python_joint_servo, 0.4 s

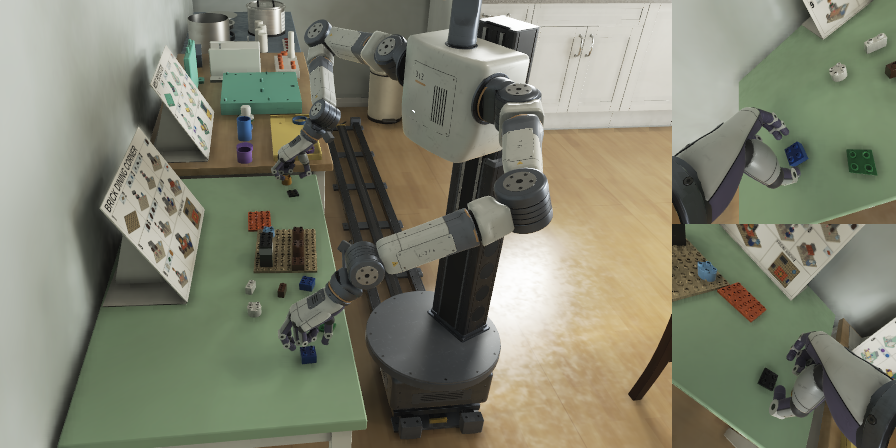R joints 44 86 -87 141 12 -65 96, 353 -328 49, 0 0 -100, 96 -28 0, 27, tips 16 18 106, 16 76 107, 6 43 74, -10 40 67, -22 39 60. L joints 79 49 -102 74 85 -32 5, 668 294 49, 0 -1 -100, -92 40 0, 53, tips 15 -13 124, 23 -81 125, 6 -81 125, -10 -40 66, -22 -39 59. Torso joints 650. Base. Camera 1144 1085 918, -47 -70 -53, -84 55 3
right.servo_j([0.765, 1.509, -1.515, 2.459, 0.208, -1.130, 1.676])
right.gripper.move(0.027)
right.move_thumb(0.016, 0.018, 0.106)
right.move_index(0.016, 0.076, 0.107)
right.move_middle(0.006, 0.043, 0.074)
right.move_ring(-0.010, 0.040, 0.067)
right.move_little(-0.022, 0.039, 0.060)
left.servo_j([1.379, 0.847, -1.778, 1.295, 1.491, -0.554, 0.090])
left.gripper.move(0.053)
left.move_thumb(0.015, -0.013, 0.124)
left.move_index(0.023, -0.081, 0.125)
left.move_middle(0.006, -0.081, 0.125)
left.move_ring(-0.010, -0.040, 0.066)
left.move_little(-0.022, -0.039, 0.059)
torso.move(0.650)
base.move(0.000, 0.000, 0.000)

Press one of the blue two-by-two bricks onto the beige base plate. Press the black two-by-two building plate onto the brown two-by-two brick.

right.servo_j([0.758, 1.504, -1.520, 2.453, 0.198, -1.125, 1.679])
right.move_middle(0.006, 0.043, 0.075)
right.move_little(-0.021, 0.040, 0.059)
left.servo_j([1.379, 0.845, -1.786, 1.296, 1.458, -0.549, 0.123])
left.move_thumb(0.015, -0.013, 0.125)
left.move_little(-0.021, -0.039, 0.060)
